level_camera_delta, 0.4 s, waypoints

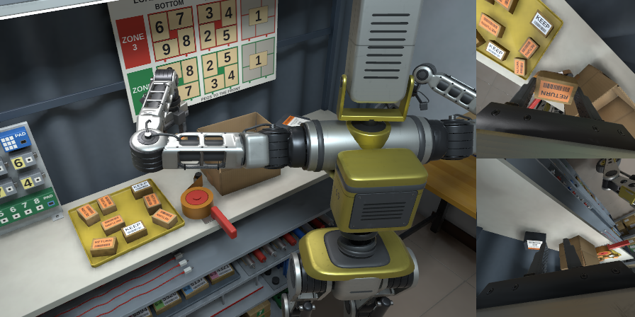R 454 678 1169, -56 81 16, -13 11 -99, 30. L -223 666 1026, -1 100 0, 54 1 84, 71. Base. Camera 890, -2 59 81, 100 3 0

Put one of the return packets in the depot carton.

R500500500 L642487579500552499498 B500500500
